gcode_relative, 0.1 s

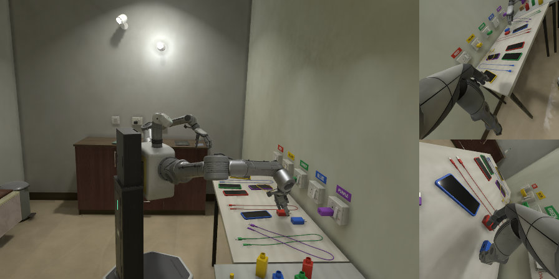R 526 -580 77, 31 -13 -94, 38 92 0, 65, tips 12 10 133, 25 92 135, 7 92 135, -11 44 71. L 542 371 201, 4 -7 -100, -49 87 -9, 104, tips 9 10 133, 25 -112 135, 6 -113 135, -11 -113 131. Base. Camera -461 -1565 690, 47 86 -19, 88 -48 4

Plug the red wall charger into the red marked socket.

T1 G91 G1 X0.0 Y0.0 Z0.0 A0.0 B0.0 C0.0 S65.6
M100 (base) 10.2 22.9 0.0
